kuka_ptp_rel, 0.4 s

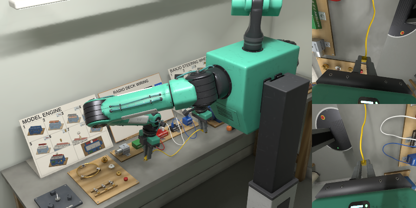R joints 72 24 -113 115 -116 79 10, 384 -79 112, -3 -15 -99, 100 -3 -3, 16. L joints 71 54 -115 120 -127 69 -12, 405 273 94, 4 11 -99, -100 3 -4, 16. Torso joints 859. Base. Camera -846 1154 1202, 70 -53 -48, -61 -79 -3

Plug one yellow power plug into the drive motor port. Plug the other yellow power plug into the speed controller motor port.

R: PTP_REL {A1 -1.19, A2 4.21, A3 4.65, A4 0.24, A5 -0.61, A6 -13.56, A7 -5.84}
R: GRIP(0.0)
L: PTP_REL {A1 1.76, A2 6.38, A3 2.42, A4 -3.59, A5 12.65, A6 -15.29, A7 -14.76}
L: GRIP(0.0)
